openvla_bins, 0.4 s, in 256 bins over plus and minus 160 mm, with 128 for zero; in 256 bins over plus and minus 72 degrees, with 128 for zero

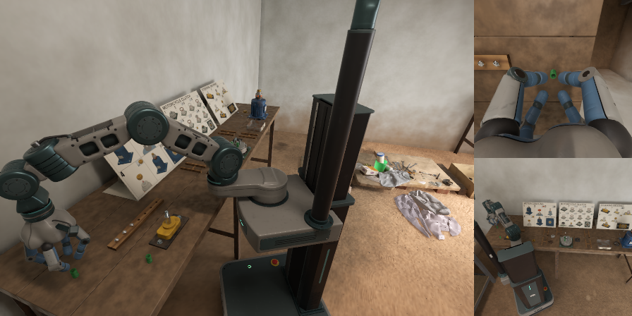R -470 274 618, 1 87 49, -90 22 -38, 33, tips 0 -26 157, 26 0 158, 0 26 158, -26 0 158. Base. Camera 617, -1 -87 -49

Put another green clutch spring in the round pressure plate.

128 132 130 128 128 128 54 128 128 128 128 128 128 128 128 128 128 128 128 128 128 128
